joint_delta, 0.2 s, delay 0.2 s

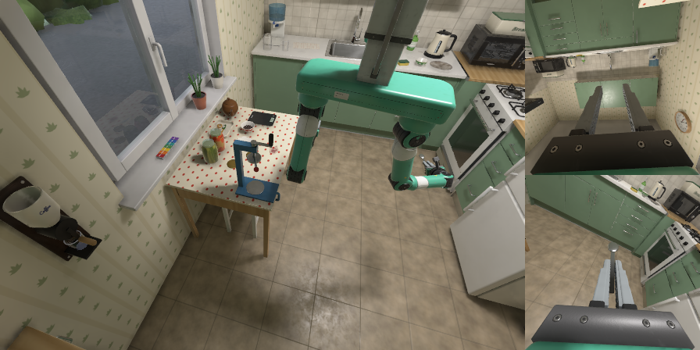R joints 61 11 82 -115 75 -99, 376 -443 197, 90 17 -39, 30 -90 31, 8. L joints 6 -38 136 5 -14 -5, 319 228 320, 99 8 -10, -8 100 0, 38. Torso joints 359. Base. Camera -904 7 1174, 60 29 -75, 43 -90 0

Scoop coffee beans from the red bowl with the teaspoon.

R700414574484439651493 L500500500500500500500 B500500500
